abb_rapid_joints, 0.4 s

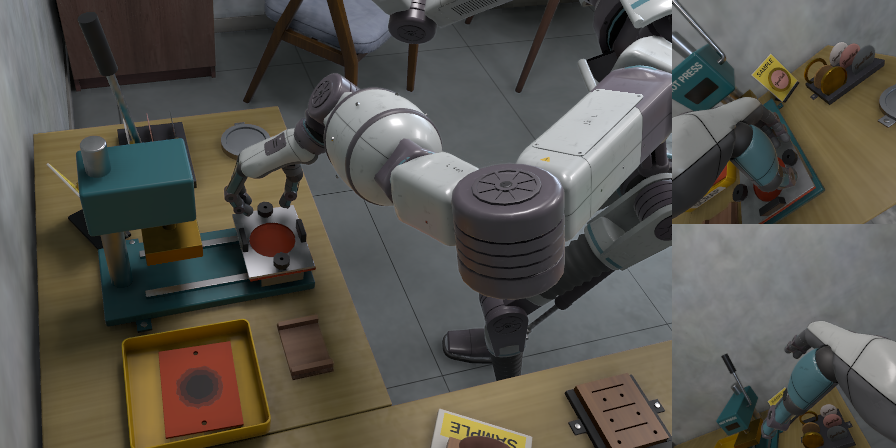R joints 60 29 -9 124 55 -64 63, 716 -91 432, 22 89 -41, 96 -12 25, 119, tips 21 -14 152, 30 130 154, 6 130 155. L joints 121 53 -115 125 -139 71 -84, 654 190 99, -1 0 -100, -98 -18 1, 47, tips 21 -23 153, 34 -91 155, 9 -91 154. Torso joints 455. Camera 621 1085 1017, -7 -68 -73, -100 1 9
T_ROB_R: MoveAbsJ [59.6,28.9,-8.6,123.8,55.1,-64.4,63.4], vmax, fine, tool0;
T_ROB_R: g_MoveTo 119.0;
T_ROB_R: Set_thumb [21.3,-13.6,151.9];
T_ROB_R: Set_index [29.9,129.6,153.6];
T_ROB_R: Set_middle [5.8,130.3,154.5];
T_ROB_L: MoveAbsJ [121.0,53.3,-115.3,124.9,-138.7,70.6,-84.1], vmax, fine, tool0;
T_ROB_L: g_MoveTo 47.3;
T_ROB_L: Set_thumb [21.5,-23.3,153.0];
T_ROB_L: Set_index [33.8,-90.9,154.7];
T_ROB_L: Set_middle [9.1,-91.1,154.4];
Set_torso [454.8];

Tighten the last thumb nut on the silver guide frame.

T_ROB_R: MoveAbsJ [59.4,28.9,-8.5,123.7,55.2,-64.3,63.3], vmax, fine, tool0;
T_ROB_R: Set_thumb [21.2,-13.5,151.9];
T_ROB_L: MoveAbsJ [117.5,46.4,-112.4,121.8,-133.6,88.1,-61.6], vmax, fine, tool0;
T_ROB_L: g_MoveTo 36.4;
T_ROB_L: Set_thumb [21.5,-28.7,153.0];
T_ROB_L: Set_index [33.8,-86.5,154.7];
T_ROB_L: Set_middle [9.1,-86.6,154.4];
